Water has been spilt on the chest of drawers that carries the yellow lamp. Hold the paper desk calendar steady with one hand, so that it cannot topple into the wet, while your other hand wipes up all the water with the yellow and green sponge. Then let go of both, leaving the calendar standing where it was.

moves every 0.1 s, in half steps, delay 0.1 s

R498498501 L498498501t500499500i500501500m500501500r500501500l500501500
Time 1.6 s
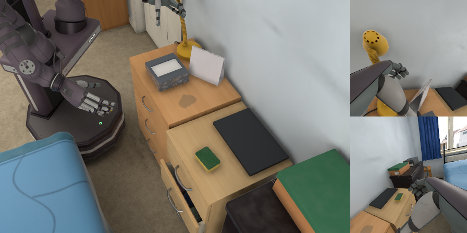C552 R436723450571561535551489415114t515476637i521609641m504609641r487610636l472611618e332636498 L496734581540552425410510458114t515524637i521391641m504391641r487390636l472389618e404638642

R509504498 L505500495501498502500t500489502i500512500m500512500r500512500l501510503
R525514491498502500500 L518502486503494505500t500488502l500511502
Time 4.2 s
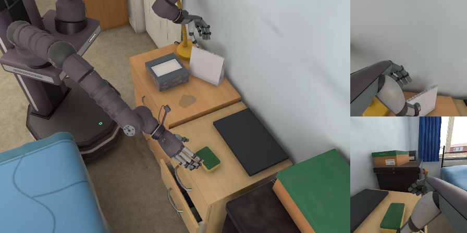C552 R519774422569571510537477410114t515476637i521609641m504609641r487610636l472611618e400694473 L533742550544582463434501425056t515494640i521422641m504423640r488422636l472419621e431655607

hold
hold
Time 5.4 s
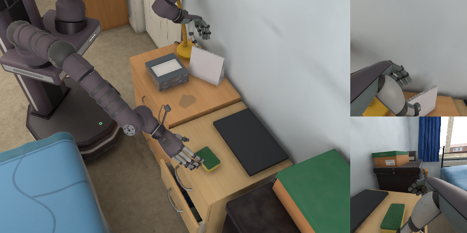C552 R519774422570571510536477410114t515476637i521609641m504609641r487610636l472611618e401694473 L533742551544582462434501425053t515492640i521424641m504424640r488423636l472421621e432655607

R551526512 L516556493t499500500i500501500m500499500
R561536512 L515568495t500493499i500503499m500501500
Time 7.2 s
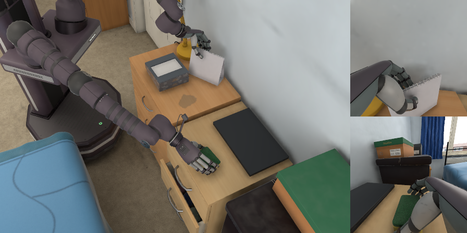C552 R536791425570571510536477410096t515486639i521597641m504598641r487598636l473600621e406735478 L536760549544582463434501425023t515477640i521439640m504439641r488439636l472436621e437664600

Rt500513500i500488500m500488500r500488500l500489499 Lt500498500i500505500m500505500r500505500l500505500
Rt499513500i500488500m500488500r500488500l500489500 Lt500497500i500504500m500504500l500504500
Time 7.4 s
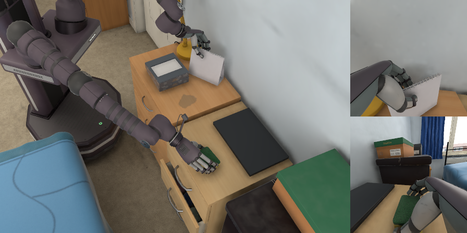C552 R536791425570571510536477410081t516494639i521589641m504591641r487592636l473592621e406735478 L536760549544582462434501425017t515474640i521442641m504442641r488442636l472439621e437664600

Rt499501500i500495500m500493500r500493500l500495500 Li500501500m500500499r500505500l500505500
Rt499505501m500499500r500493500l500496500 Lt500496499m500499500
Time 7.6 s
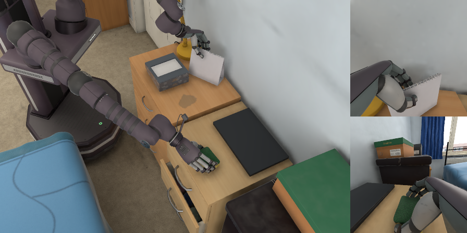C552 R536791425570571510536477410074t516497640i521584641m504587641r487588636l473586621e406735478 L536760549544582462434501425016t515475640i521444641m504444641r487445636l472442621e437664600

Rt499507500i500498499m500499499r500493500l500497500
Lt500495499i500502499m500502500r500502499l500503500
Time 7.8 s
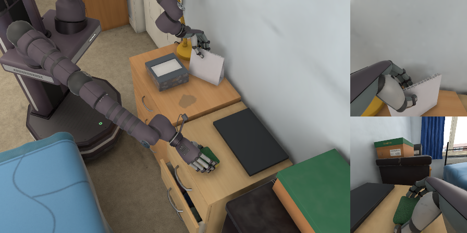C552 R536791425570571510536477410075t516496640i521584641m504588641r487586636l473585621e406735478 L536760549544582463434501425016t515474640i521443641m504442641r487445637l472444621e437664600

R497486505i500498500r500499500 Li500503499
R496466509t499506500m500498500r500499499 Lt500495499
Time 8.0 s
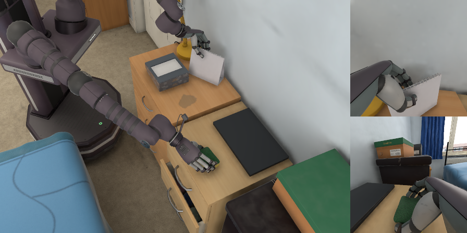C552 R536791425569571510536477410071t516499640i521583640m504587640r487586636l473584621e406735477 L536760549544582463434501425015t515474640i521443640m504444641r487446636l472446621e437664600

R495440521500498500500i500498500m500497500l500499500 Lt500494499
R489420538498494500500t499506500r501499500
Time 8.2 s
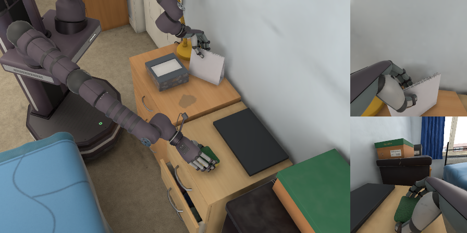C552 R536787426570571510537477410070t516500640i521583640m504587640r487587636l473583621e406727476 L536760549544582463434501425015t515474640i521444640m504444641r487446636l472446621e437664600

R477422564500490500500l500499500
R462436590500486500500i500499500m500497500r500499500l500499500e513324542
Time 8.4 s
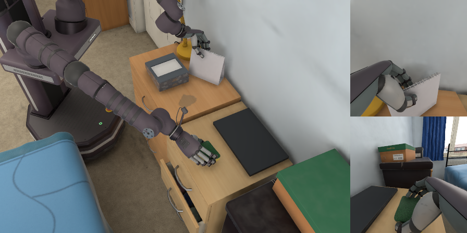C552 R535780431570571512539476411069t516501640i521582640m504587640r488588636l473583621e408712477 L536760549544582463434501425015t515473640i521444640m504444641r487446636l472446621e437664600

R452460608501482502500r500499500e508350553 Lm500502499
R448480617500478502500i500499500e502382552 L500498502
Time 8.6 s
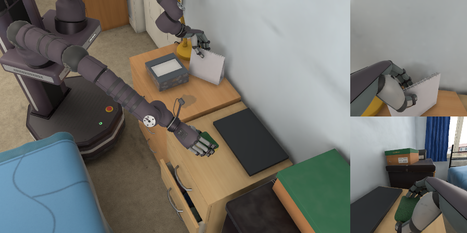C552 R532776440569571516544477413068t516501640i521581640m503587641r487589636l473582621e409697482 L536760549544582463434501425015t515473640i521444640m504444640r487446636l472446621e437664600

R450492626500476502500t499505500i500499500m501496500r500499500l500499500e498410545
R453500631500474500500r500499499e495430538
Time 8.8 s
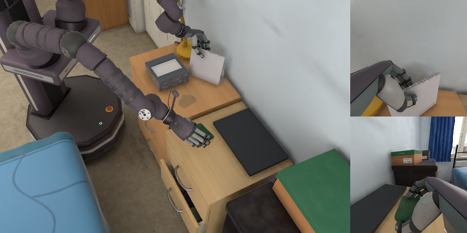C552 R527775450568571520549476416068t516501640i521581640m504587641r487589636l473582621e409688486 L536760549544582463434501425015t515473640i521444640m504444640r487446636l472446621e437664600

R454502633502472500500
R456502634502472500500t499505500i500499500r500499500 L498498501
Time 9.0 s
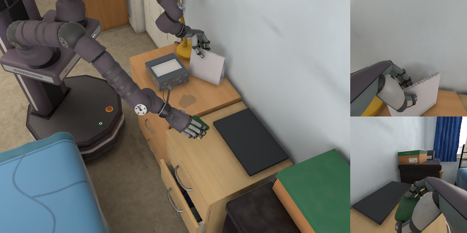C552 R523775461566571525555476420067t516501640i521581640m504586641r487590636l473581621e408683490 L536760549544582462434501425015t515473640i521444640m504444640r487446636l472446621e437664600

R458500634500472500500
R459504632500476502500r500499500
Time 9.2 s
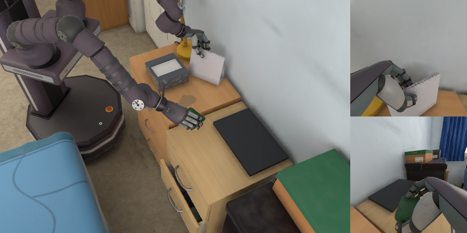C552 R520775472564571530562476425067t516501639i521580640m504586641r487591636l473581621e407678493 L536760549544582462434501425015t515473640i521444640m504444640r487446636l472446621e437664600

R461510622500480502500t499505500r500499500
R465522607502486500500
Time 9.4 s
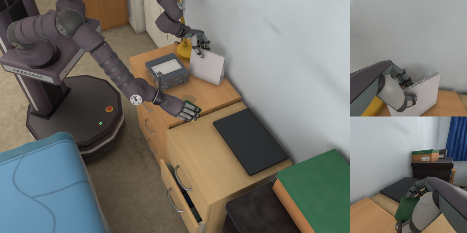C552 R516776484562571534566477429067t516501639i521580640m504586641r487591636l473581621e408675497 L536760549544582463434501425015t515473640i521444640m504444640r487446636l472446621e437664600

R470534583r500499500
R480546561500496500500l500499500e520518521
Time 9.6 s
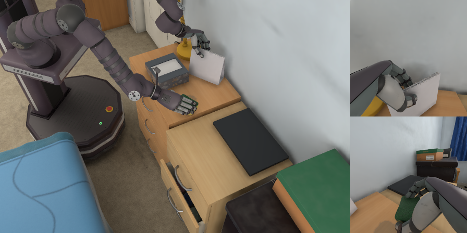C552 R513778492560571536568477431067t516502639i521580640m504586641r487591636l473581621e409674500 L536760549544582463434501425015t515473640i521444640m504444640r487446636l472446621e437664600

R487546538r500499500
R491542521
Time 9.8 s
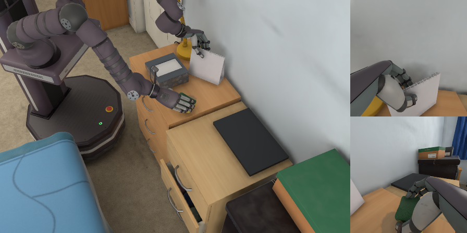C552 R512782496560571536569477431067t516502639i521580640m504586641r487591636l473581621e410676501 L536760549544582462434501425015t515473640i521444640m504444640r487446636l472446621e437664600

R495530511
Rr500499500
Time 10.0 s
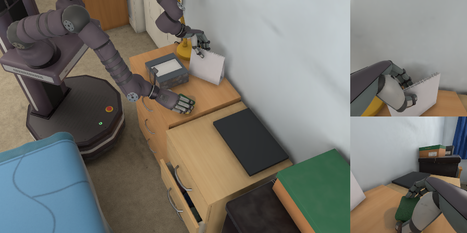C552 R512786497560571536569477431067t516502639i521580640m504586641r487592636l473581621e412678502 L536760549544582463434501425015t515473640i521444640m504444640r487446636l472446621e437664600

hold
Rt499505500r500499500
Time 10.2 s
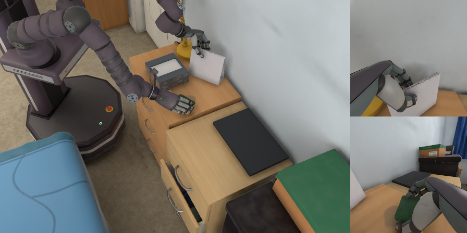C552 R512786497560571536569476431067t516502639i521580640m504586641r487592636l473581621e412678502 L536760549544582462434501425015t515473640i521444640m504444640r487446636l472446621e437664600

hold
hold
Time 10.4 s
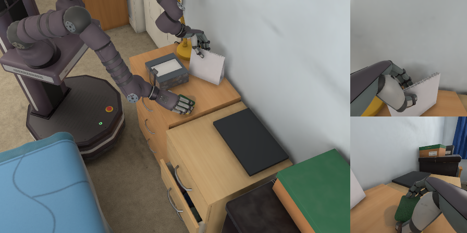C552 R512786497560571536569476431067t516502639i521580640m504586641r487592636l473581621e412678502 L536760549544582462434501425015t515473640i521444640m504444640r487446636l472446621e437664600

R507502512r500499500
R517502523
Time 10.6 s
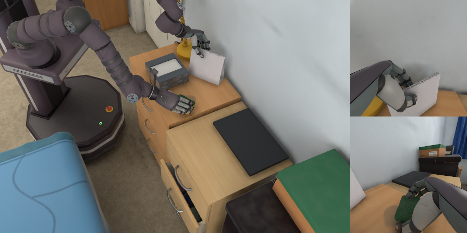C552 R512786497560571536569476431067t516502639i521580640m504587641r487592636l473581621e412679502 L536760549544582462434501425015t515473640i521444640m504444640r487446636l472446621e437664600

R528502537
R537500546r500499500
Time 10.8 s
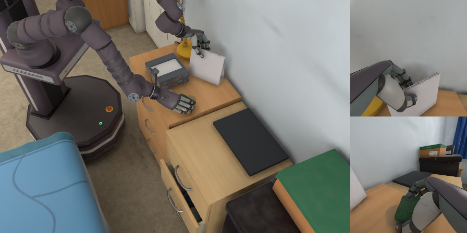C552 R514787499560571536569476431067t516502639i521580640m504587641r487592636l473581621e413679504 L536760549544582463434501425015t515473640i521444640m504444640r487446636l472446621e437664600

R540500550
R539500552
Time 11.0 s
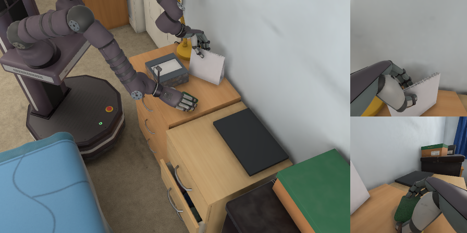C552 R517787504560571536569476431067t516502639i521580640m504587641r487593636l473581621e415680507 L536760549544582462434501425015t515473640i521444640m504444640r487446636l472446621e437664600

R531500552
R517500551
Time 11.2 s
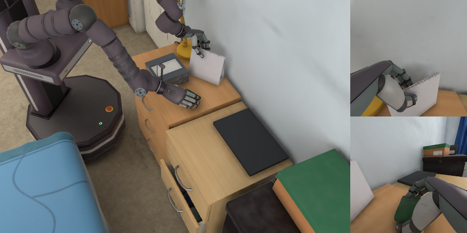C552 R521787508560571536569477431067t516502639i521580640m504587641r487593636l473581621e416681510 L536760549544582462434501425015t515473640i521444640m504444640r487446636l472446621e437664600

R492498533
R469500511
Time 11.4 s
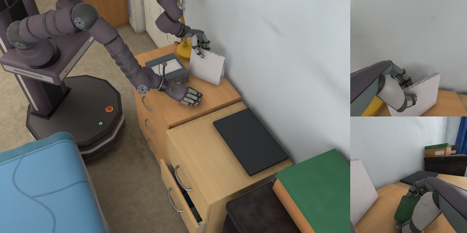C552 R521787512560571536569476431067t516502639i521580640m504587641r487593636l473581621e417681513 L536760549544582462434501425015t515473640i521444640m504444640r487446636l472446621e437664600

R457500484r500499500
R454500467
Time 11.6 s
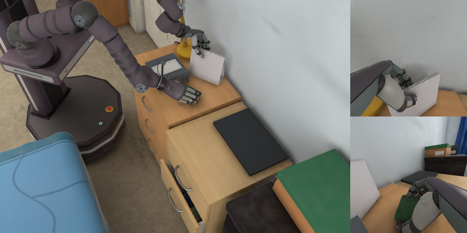C552 R518787511560571536569476431067t516502639i521581640m504587641r487593636l473581621e416680513 L536760549544582462434501425015t515473640i521444640m504444640r487446636l472446621e437664600

R455500455502500500500r500499500
R457498449 Lt499494498m500501500r501500500
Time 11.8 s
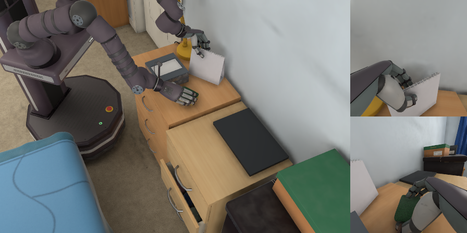C552 R514787508560571536569476432067t516502639i521580640m504587641r487593636l473580621e415678511 L536760549544582462434501425015t515473640i521444640m504444640r487446636l472446621e437664600

R459492449
R466482451
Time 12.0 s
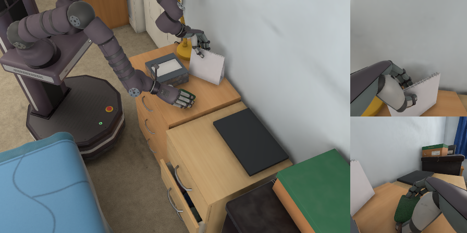C552 R511786504560571536569477431067t516502639i521580640m504587641r487593636l473580621e413677508 L536760549544582462434501425015t515473639i521444640m504444641r488445636l472446621e437664600

R483460451
R502438447 L500498502
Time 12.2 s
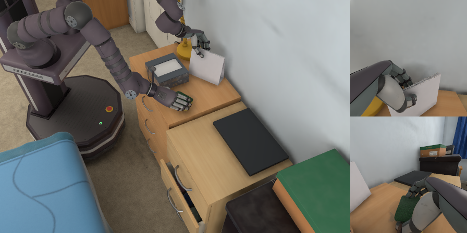C552 R509784499560571536569477431067t516502639i521580640m504587641r487593636l473580621e411675505 L536760549544582462434501425015t515473639i521444640m504444641r488445636l472446621e437664600

R517438438
R522452431
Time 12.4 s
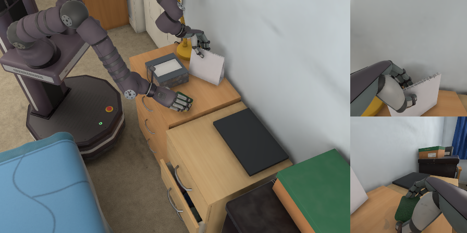C552 R510779494560571537569477431067t516502639i521580640m504587641r487593636l473580621e409672502 L536760549544582463434501425015t515473639i521444640m504444641r488445636l472446621e437664600

R522472431
R521482435
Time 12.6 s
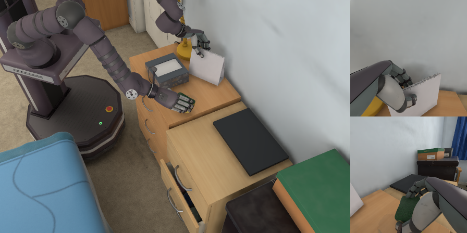C552 R512776488560571537569477431067t516502639i521580640m504587641r487593636l473580621e407673499 L536760549544582463434501425015t515473639i521444640m504444641r488445636l472446621e437664600

R519486447 L498498501
R514490458
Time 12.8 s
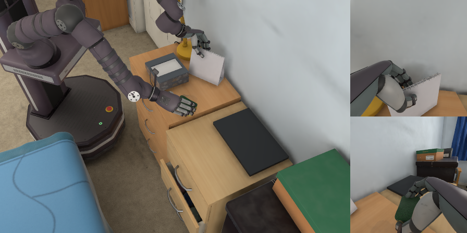C552 R514775483560571537569477431067t516502639i521580640m504587641r487593636l473580621e407674496 L536760549544582462434501425015t515473639i521444640m504444641r488445636l472446621e437664600

R508492475
hold
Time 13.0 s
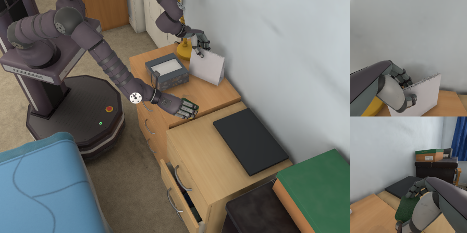C552 R515775480560571537569477431067t516502639i521580640m504587641r487593636l473580621e406675494 L536760549544582463434501425015t515473639i521444640m504444641r488445636l472446621e437664600

hold
hold
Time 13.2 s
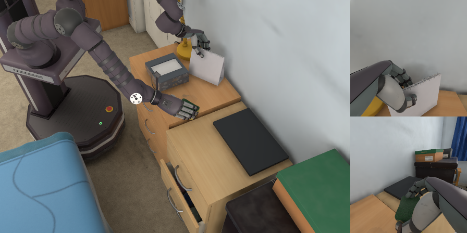C552 R515774480560571537569477431067t516502639i521580640m504587641r487593636l473580621e406675494 L536760549544582463434501425015t515473639i521444640m504444641r488445636l472446621e437664600

R494502517
R490508535
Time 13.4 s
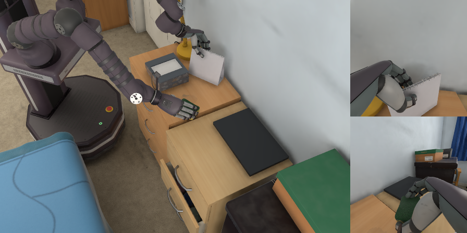C552 R515774480560571537569477431067t516502639i521580640m504587641r487593636l473580621e406675494 L536760549544582463434501425015t515473639i521444640m504444641r488445636l472446621e437664600

R484514558
R481518574e514492536
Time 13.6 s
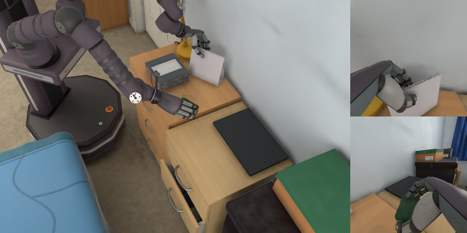C552 R514776484560571537569477431067t516502639i521580640m504587641r487593636l473580621e407674497 L536760549544582463434501425015t515473639i521444640m504444641r488445637l472446621e437664600

R477522589e516492545
R476528595e519496550
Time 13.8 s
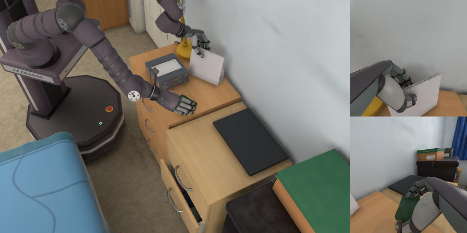C552 R512777491560571537569477431067t516502639i521580640m504587641r487593636l473580621e408673501 L536760549544582463434501425015t515473639i521444640m504443641r488445637l472446621e437664600

R477534591
R480540577
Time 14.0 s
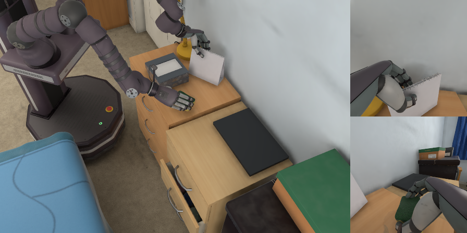C552 R510780500560571537569477431067t516502639i521580640m504587641r487593636l473580621e410673505 L536760549544582463434501425015t515473639i521444640m504443641r488445637l472446621e437664600

R488540559
R497536547
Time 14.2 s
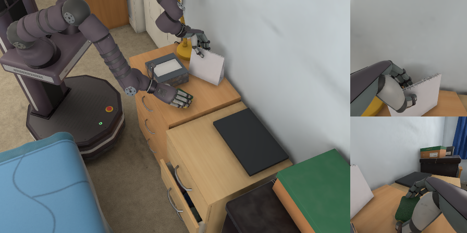C552 R509784505560571536569477431067t516502639i521580640m504587641r487593636l473580621e412674509 L536760549544582463434501425015t515473639i521444640m504443641r488445637l472446621e437664600

R510522537
R521510534
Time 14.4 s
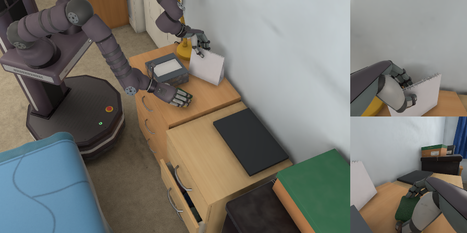C552 R510786508560571536569477431067t516502639i521580640m504587641r487593636l473581621e414676511 L536760549544582463434501425015t515473639i521444640m504443641r488445637l472446621e437664600

R529506534r500499500
R536504531e521518550
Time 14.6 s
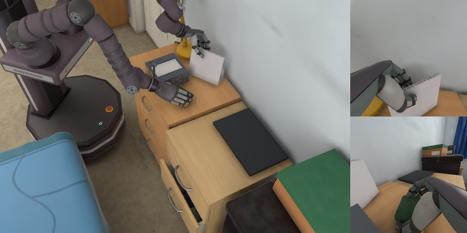C552 R512787511560571536569477431067t516502639i521580640m504587641r487593636l473581621e415677513 L536760549544582463434501425015t515473639i521444640m504443641r488445637l472446621e437664600

R539502528e522520571 Lt500494499m500502499r499500500
R539500526e522522579
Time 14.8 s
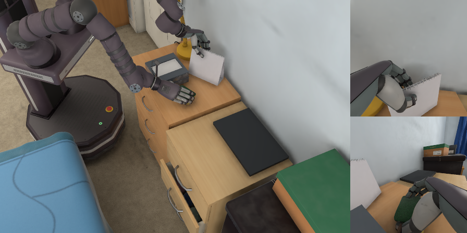C552 R515787513560571536569477431067t516502639i521580640m504587641r487593636l473581621e417678519 L536760549544582463434501425015t515473639i521444640m504444641r488445637l472446621e437664600

R537500525e517522566
R530498519e513518550
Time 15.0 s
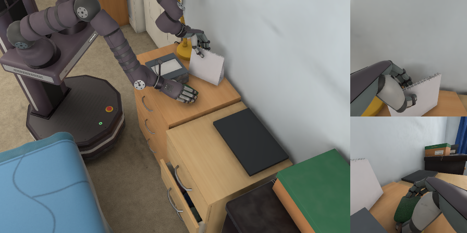C552 R518787515560571536569477431067t516502639i521580640m504587641r487593636l473581621e418680525 L536760549544582462434501425014t515473639i521444640m504444641r487445637l472446621e437664600

R506500508
R485500494
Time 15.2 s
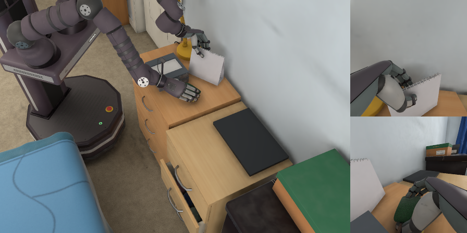C552 R520787516560571536569477431067t516502639i521580640m504587641r487593636l473581621e419681528 L536760549544582462434500425014t515473639i521444640m504444641r487445637l472446621e437664600

R465500484
R458500478
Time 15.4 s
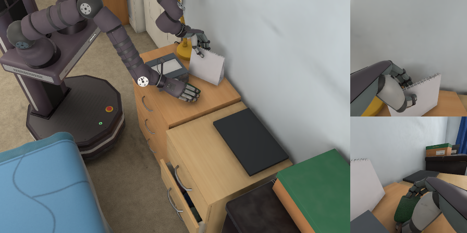C552 R518787515560571536569476431067t516502639i521580640m504587641r487594636l473581621e419680528 L536760549544582462434500425014t515473639i521444640m504444641r487445637l472446621e437664600

R455498475
R455494471
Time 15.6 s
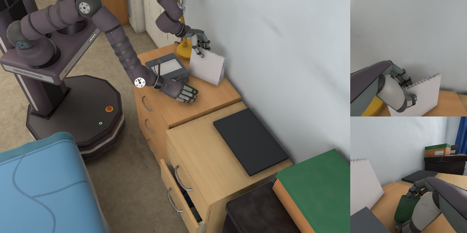C552 R514787513560571536569476431067t516502639i521580640m504587641r487594636l473580621e418679527 L536760549544582462434500425014t515473639i521443640m504444641r487445637l472446621e437664600

R467472466
R481452457
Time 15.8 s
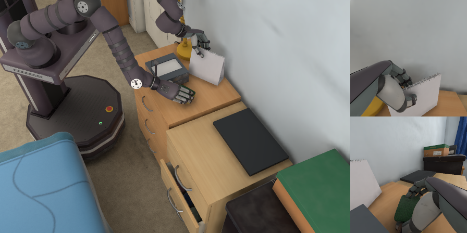C552 R511786511560571536569477431067t516502639i521580640m504587641r487594636l473580621e417677526 L536760549544582462434500425014t515473639i521444640m504444641r487445637l472446621e437664600

R496442439
R502448422
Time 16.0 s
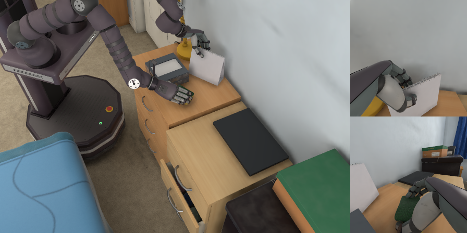C552 R510781506560571536569477431067t516502639i521580640m504587641r487594636l473580621e415673523 L536760549544582462434500425014t515473639i521443640m504444641r487445637l472446621e437664600

R506462413
R506474415
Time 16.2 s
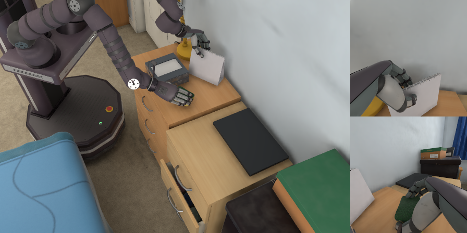C552 R511777499560571537569477431067t516502639i521580640m504587641r487594636l473580621e413672518 L536760549544582462434501425014t515473639i521444640m504444641r487445637l472446621e437664600

R505482425
R503486435
